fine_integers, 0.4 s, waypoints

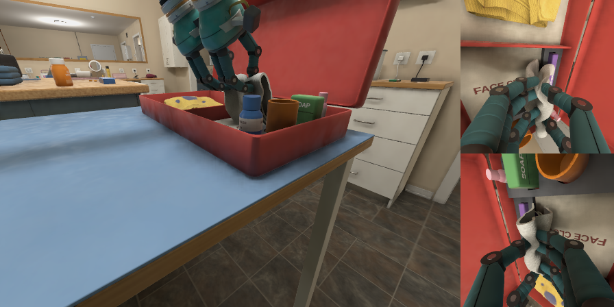R 593 -34 107, 41 -41 -82, -49 66 -57, 3, tips 0 -16 145, 12 4 145, -12 4 146. L 645 14 104, 28 -49 -82, 54 -63 56, 0, tips 0 14 145, 12 -5 145, -12 -3 145. Base. Head 0 24. Camera 186 0 130, 91 0 -41, 0 -100 0
59261,-3389,10735,-9044,26125,-7863,283,0,-1600,14525,1151,429,14544,-1152,358,14641,64469,1394,10445,24028,8401,1425,44,0,1368,14463,1151,-474,14476,-1151,-298,14534,0,0,0,2,4195

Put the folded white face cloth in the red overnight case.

57814,-1411,8949,-9176,26664,-6696,0,0,584,13498,1152,-888,13898,-1151,-1370,13733,63026,3332,8663,24863,8637,1106,0,0,-457,13479,1151,706,13860,-1151,1082,13827,-3,8,0,-13,4177
